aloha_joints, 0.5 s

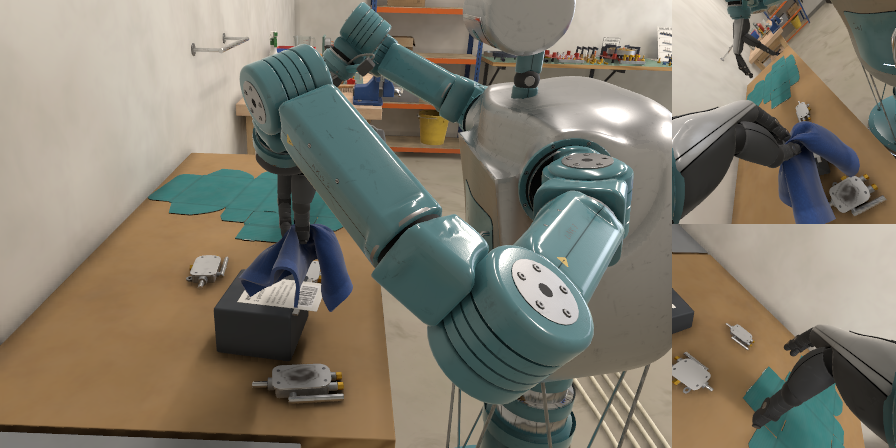R joints 125 39 -79 125 82 -97 84, 456 -122 1075, 0 0 -100, 100 0 0, 96, tips 15 -12 123, 21 106 124, 4 106 125. L joints 94 62 -51 110 116 -87 -27, 441 229 1053, 0 -2 -100, -17 99 -2, 0, tips 25 -42 123, 21 -61 127, 5 -52 123. Torso joints 212. Base. Camera 385 844 1331, 1 -92 -40, -100 -2 2
[1.633, 1.086, -0.898, 1.918, 2.030, -1.517, -0.479, 0.00, 0.025, -0.042, 0.123, 0.021, -0.061, 0.127, 0.005, -0.052, 0.123, 2.180, 0.685, -1.386, 2.183, 1.425, -1.701, 1.470, 1.00, 0.015, -0.012, 0.123, 0.021, 0.106, 0.124, 0.004, 0.106, 0.125, 0.212, 0.000, 0.000, 0.000]

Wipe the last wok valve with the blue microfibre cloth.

[1.524, 1.256, -0.854, 1.937, 2.103, -1.501, -0.637, 0.00, 0.019, -0.070, 0.109, 0.019, -0.034, 0.115, 0.005, -0.047, 0.121, 2.180, 0.687, -1.386, 2.183, 1.425, -1.701, 1.469, 1.00, 0.015, -0.012, 0.123, 0.021, 0.106, 0.124, 0.004, 0.106, 0.125, 0.212, 0.000, 0.000, 0.000]
